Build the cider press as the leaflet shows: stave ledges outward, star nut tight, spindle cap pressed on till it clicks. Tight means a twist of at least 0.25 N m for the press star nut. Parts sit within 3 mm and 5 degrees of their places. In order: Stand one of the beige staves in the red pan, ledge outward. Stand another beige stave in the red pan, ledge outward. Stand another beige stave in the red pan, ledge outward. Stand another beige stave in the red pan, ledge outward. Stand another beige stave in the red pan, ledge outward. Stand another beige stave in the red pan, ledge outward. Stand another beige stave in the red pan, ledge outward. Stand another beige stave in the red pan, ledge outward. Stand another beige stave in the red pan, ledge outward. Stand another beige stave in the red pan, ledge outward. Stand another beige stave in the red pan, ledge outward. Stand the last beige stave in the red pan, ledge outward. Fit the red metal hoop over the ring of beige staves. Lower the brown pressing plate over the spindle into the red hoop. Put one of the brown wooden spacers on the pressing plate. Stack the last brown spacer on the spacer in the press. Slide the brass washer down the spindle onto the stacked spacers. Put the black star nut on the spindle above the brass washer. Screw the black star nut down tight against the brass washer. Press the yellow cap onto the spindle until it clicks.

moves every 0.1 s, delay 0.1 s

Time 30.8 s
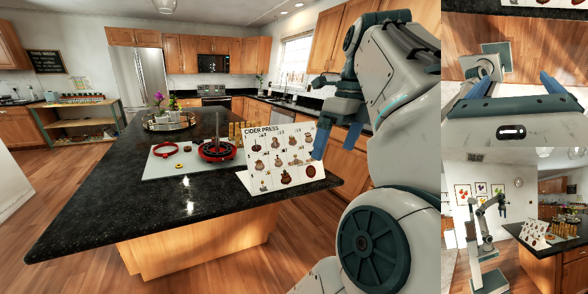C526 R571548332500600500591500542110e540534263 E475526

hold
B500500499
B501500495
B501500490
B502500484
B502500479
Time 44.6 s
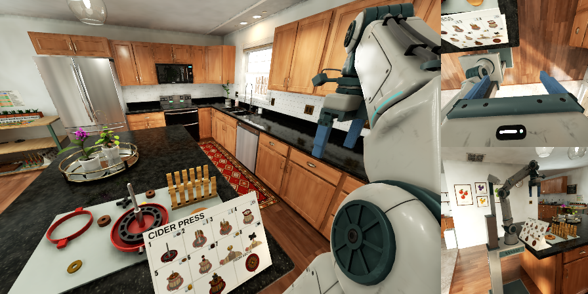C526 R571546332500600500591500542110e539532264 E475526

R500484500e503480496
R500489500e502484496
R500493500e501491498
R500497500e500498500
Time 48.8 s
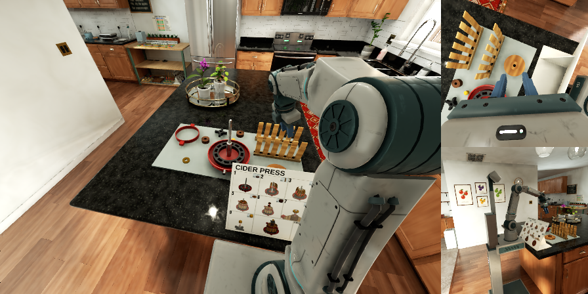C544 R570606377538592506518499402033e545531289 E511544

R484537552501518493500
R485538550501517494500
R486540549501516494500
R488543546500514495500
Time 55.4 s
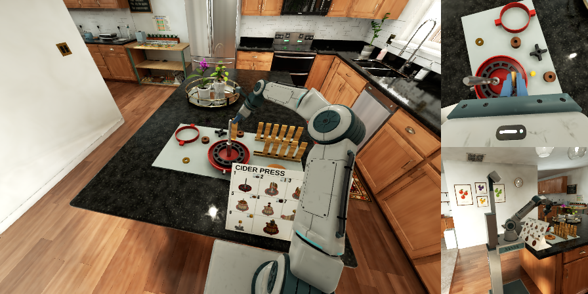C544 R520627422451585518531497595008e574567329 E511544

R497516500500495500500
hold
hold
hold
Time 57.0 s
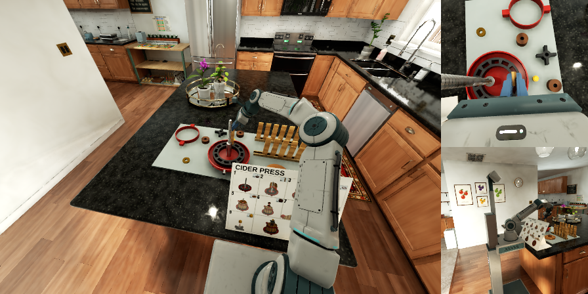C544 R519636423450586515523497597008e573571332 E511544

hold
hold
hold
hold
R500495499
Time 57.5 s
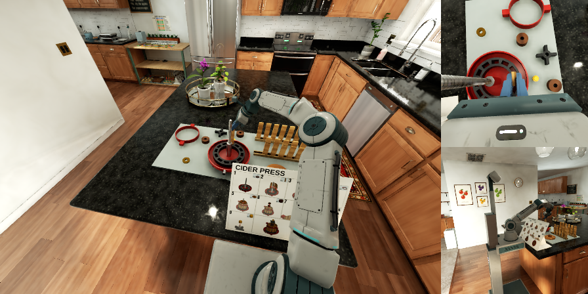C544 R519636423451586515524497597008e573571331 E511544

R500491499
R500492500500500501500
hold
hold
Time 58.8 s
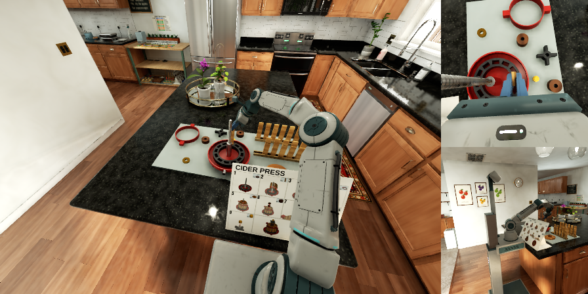C544 R519636423450585514524498597008e573571331 E511544

R500506500
R500506499500500499500
R500505499
R500505500
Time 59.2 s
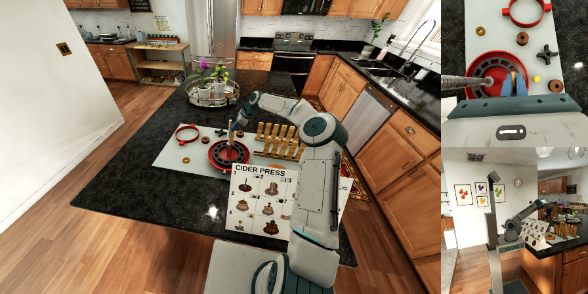C544 R519638423450586515524497597008e573571332 E511544

R501506500
R501506500
R501506499
R500505499
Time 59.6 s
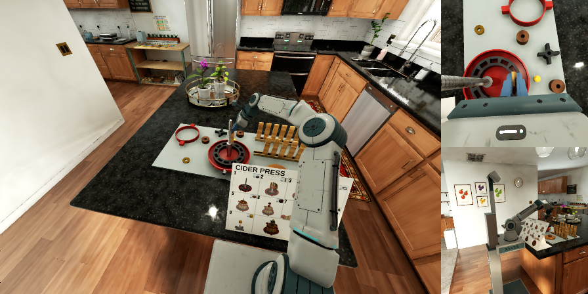C544 R519641423450585515523497597008e574573332 E511544

hold
hold
hold
R501500500500500500514
R501500500500500500510
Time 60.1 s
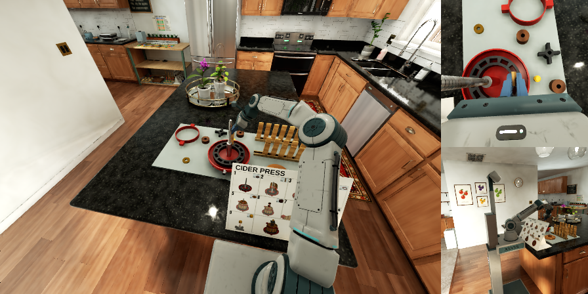C544 R519642423450586515523497597022e574573332 E511544

hold
hold
R499496500
R500486500
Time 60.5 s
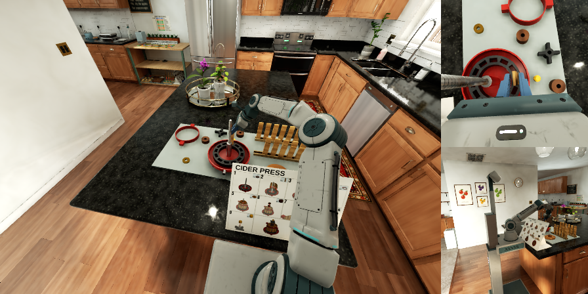C544 R519641423450586515523497597018e574573332 E511544

R501478499500501500500
R504475498500504500500
R510473497500511500516
R518471494500520501500
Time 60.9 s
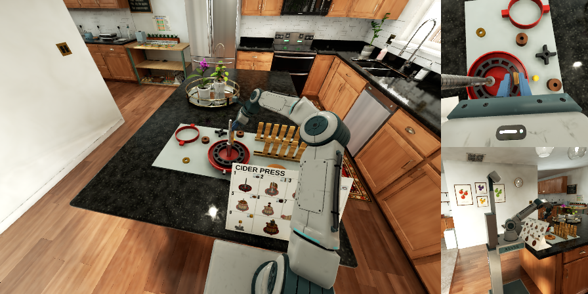C544 R520632422451586517528497596018e574566328 E511544

R523471491500528501500
R526474490499532500500
R525478491499533500500
R523481492500533501500
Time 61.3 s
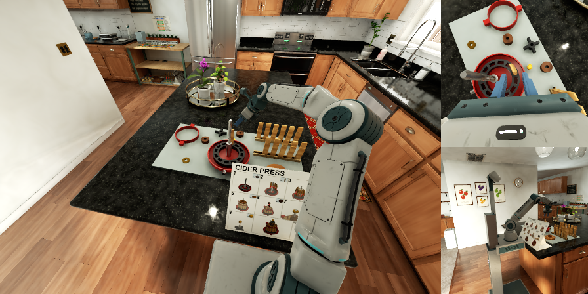C544 R530621419462585535565497576034e572549313 E511544

R522484492500533500500
R522487492500534500500
R521490492500534500500
R520492493500533500500
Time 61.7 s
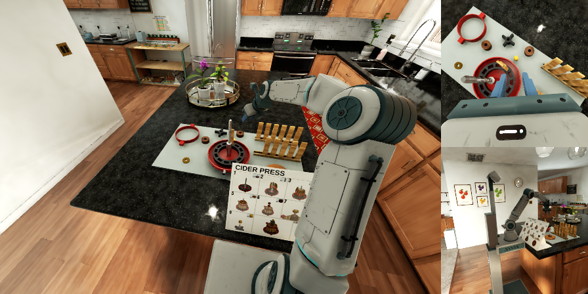C544 R540614415483585550593498535034e560538302 E511544

R520494494499533500500
R519497494499534500500
R519500495500534500500
R519502496500534500500
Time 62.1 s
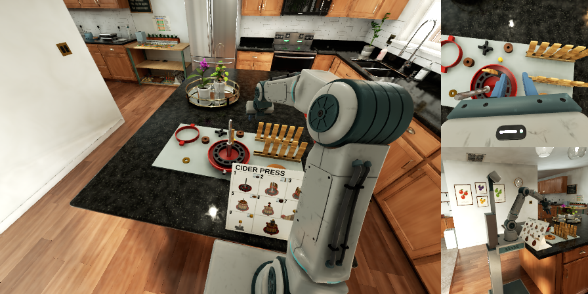C544 R548612412508585552599499487034e548535298 E511544

R519505497500534500500
R518508498500534500500
R518509498500534500500e486511518
R519511498500534500500
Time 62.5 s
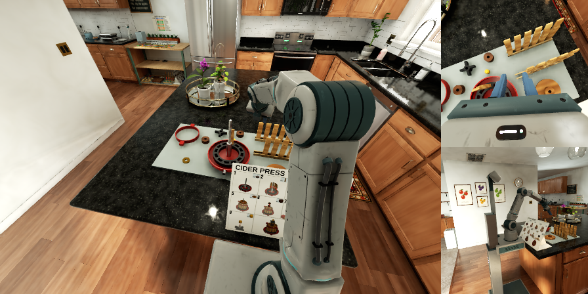C544 R556614411531585543580500441034e541538304 E511544

R519514499500534500500
R517517500500534501500
R517519500500534501500
R518521500500534500500
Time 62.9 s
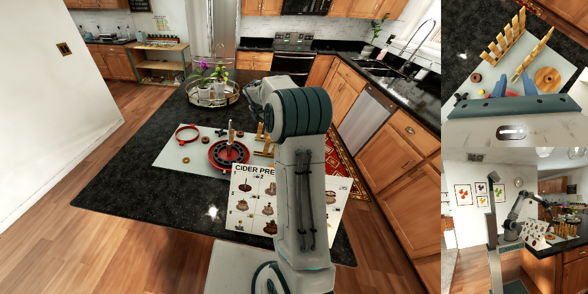C544 R564621411547586522541501409034e536547315 E511544

R517524500500534500500
R516529501500533500500
R514531501500528500500
R510530501500519500500
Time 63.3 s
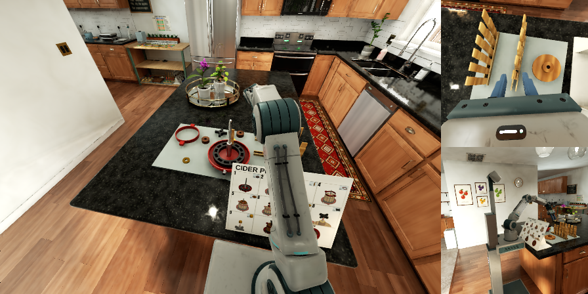C544 R571632411551586497493501400034e535562329 E511544

R505523500500511500500
R502512500
hold
hold
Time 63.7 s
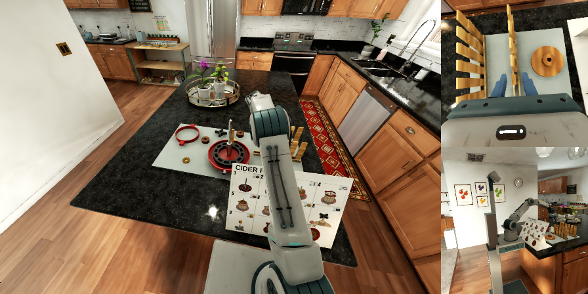C544 R573640411550586490479501402034e535567333 E511544

R501507500
R501515502
R501517502500500499500
R500514500
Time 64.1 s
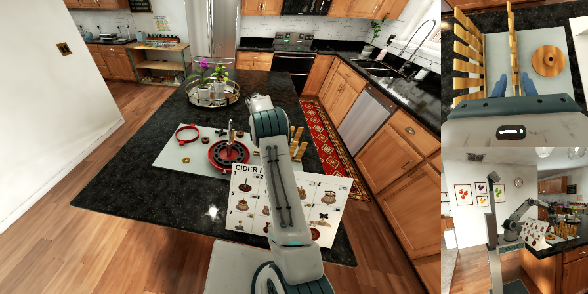C544 R573645412551585490479501402034e535569334 E511544

R500510499501500500500
R500508500
R500505500
R500503500
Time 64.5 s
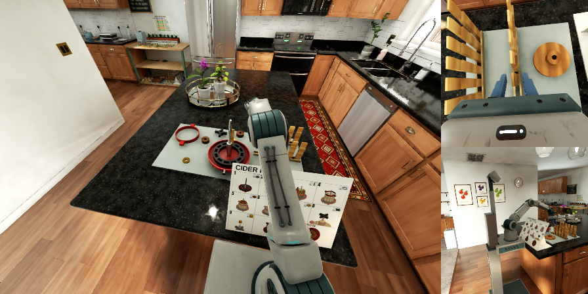C544 R573648412551586490479502402034e535570335 E511544

hold
R500500500
R500500500500500500466
hold
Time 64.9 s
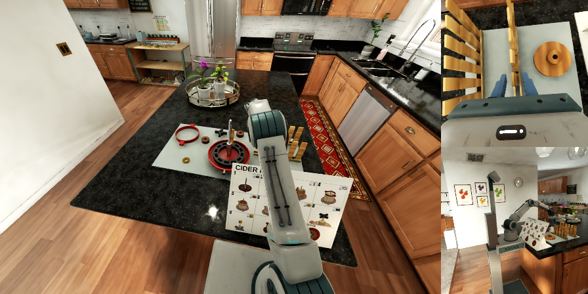C544 R573649412551586491479502402019e535570335 E511544

R500500500
hold
hold
hold
R500490500
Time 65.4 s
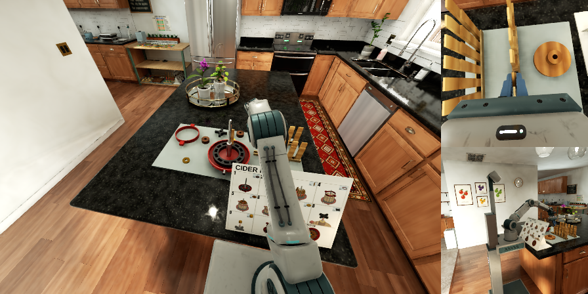C544 R573649412551586490479502402008e535570335 E511544

R500479500500499500500
R498472500500497500500
R496472499500492500500
R490470498500483500500
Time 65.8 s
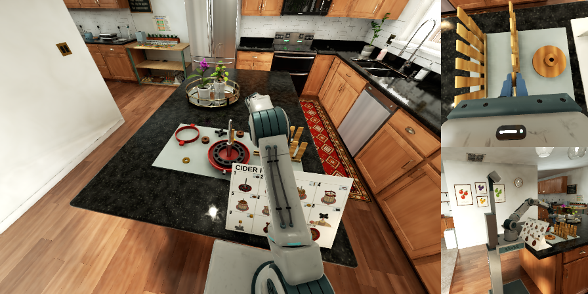C544 R572638411551586493484501401008e535565331 E511544

R485468497500474500500
R481469497500469500500
R480473497500467500500
R481476498500467500500
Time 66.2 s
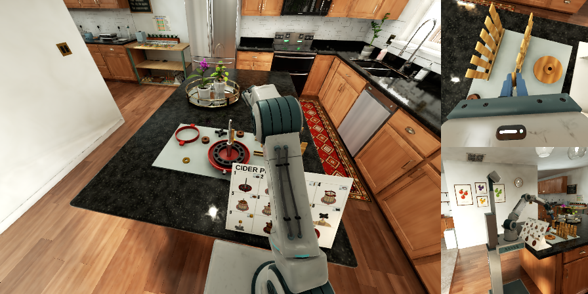C544 R565626411550585515528501404008e534550318 E511544

R481479497500467500500
R481481498500466500500
R481484499500466499500
R481487500500467500500
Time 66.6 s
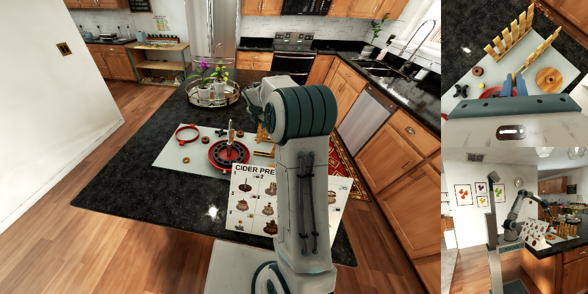C544 R556617410537585538571501429008e538539305 E511544

R481490501499467500500
R481492502500467500500
R480495502500466500500
R480499504500466500500
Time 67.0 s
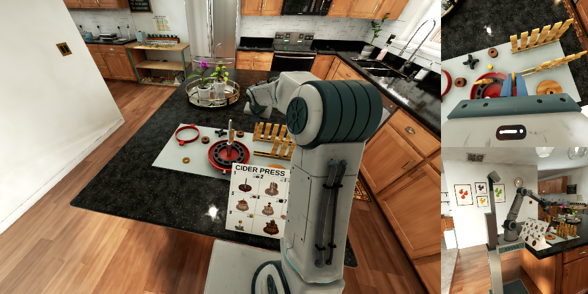C544 R548614410515585551596500472008e545535298 E511544

R480502505500466500500
R480506506500467500500e530506507
R479509507500467500500
R479513509500466500500
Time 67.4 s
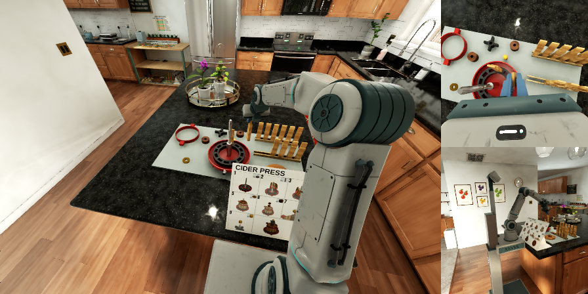C544 R539616413490585552598499520008e557537301 E511544

R478517510500466500500
R479523511500467500500
R480528511500470500500
R485528508501478500500
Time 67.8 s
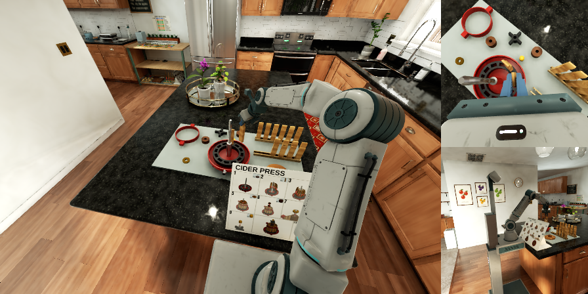C544 R530626418468585541577498564008e569548313 E511544

R491524505501487500500
R496514501500494500500
hold
hold
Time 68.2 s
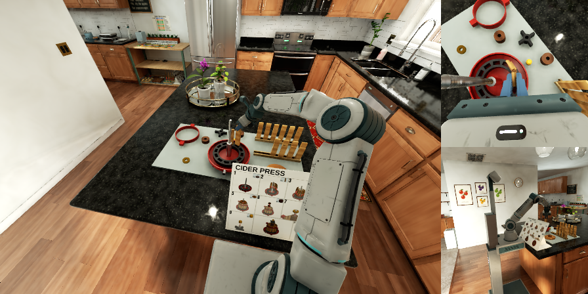C544 R527633419463585537569498573008e573554317 E511544

R500500500500500500500
hold
R499501500
R499502499501500500500
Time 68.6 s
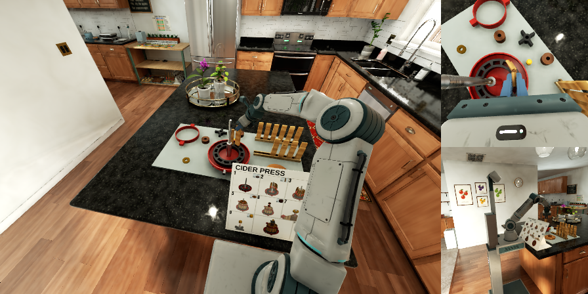C544 R527633419463585537569498573008e573554318 E511544

R500503499
R500505500
R500506500
R500506500
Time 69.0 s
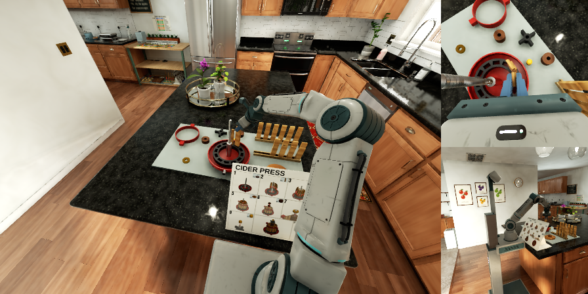C544 R527635419463585538569497573008e573554318 E511544

R501505500
R500505500
R500505499
R500505499
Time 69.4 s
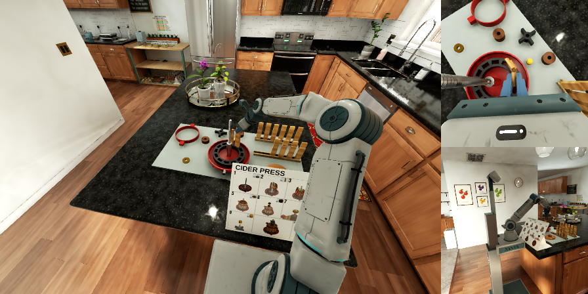C544 R527637419463585538569497573008e573555319 E511544

R500506500
R500506500
R500506500
R500505499
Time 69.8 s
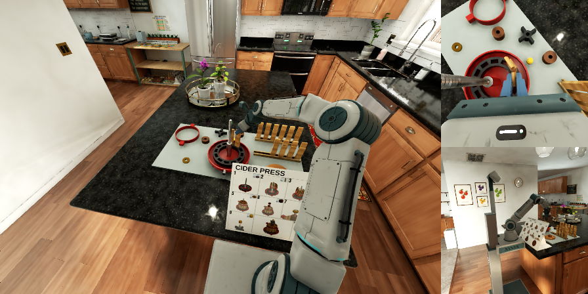C544 R527640419463585538569497573008e573556320 E511544

R500505499
hold
hold
hold
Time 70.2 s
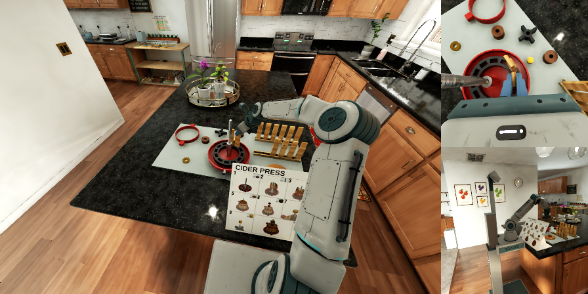C544 R527641419463585538569497573008e574556320 E511544

R500500500499499500514
R500500500499499500510
R500500500500500500500
hold
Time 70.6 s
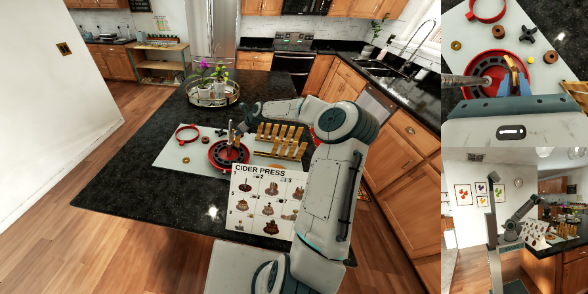C544 R527641419463585538568497573018e574557320 E511544

R500497499
R500488500
R501479500500501500500
R503474498500504500500
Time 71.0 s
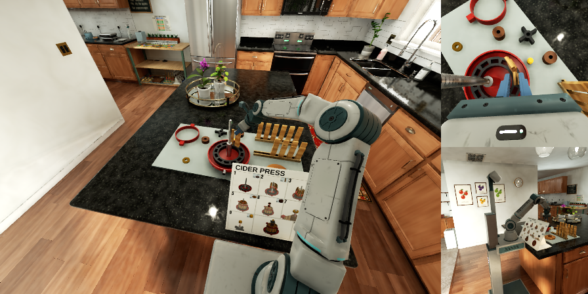C544 R527637419463585538568497573018e573555318 E511544

R508471495500509500516
R517469491500518500500
R524468488500526500500
R528472486499531500500
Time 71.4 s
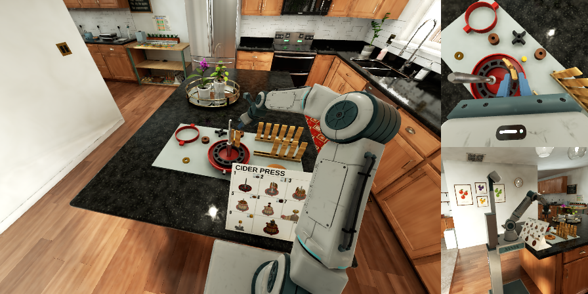C544 R534624415473585546584497554018e567544308 E511544

R529477487499532500500
R529482490500533500500
R528486490500534500500
R527490492500534500500
